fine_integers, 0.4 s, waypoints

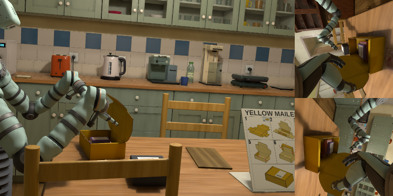R 561 -169 169, 74 28 -61, -28 96 10, 59, tips 12 4 105, 18 75 105, 3 75 105. L 556 120 171, 75 -19 -63, 18 98 -9, 60, tips 12 -3 104, 18 -75 105, 3 -76 105. Base. Camera 245 -1484 460, 33 94 -14, 95 -32 8
56112,-16923,16870,-2609,22271,2606,5921,1231,361,10470,1791,7543,10549,330,7540,10533,55590,12029,17109,1549,22607,-1930,5964,1240,-326,10440,1773,-7547,10545,330,-7554,10505,0,0,0

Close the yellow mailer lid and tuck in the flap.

58943,-16693,17269,-5960,22475,3867,5952,1236,347,10468,1787,7561,10548,336,7589,10532,60784,11802,17584,3224,23085,-2580,5990,1253,-293,10439,1767,-7503,10543,334,-7571,10507,4,-28,3
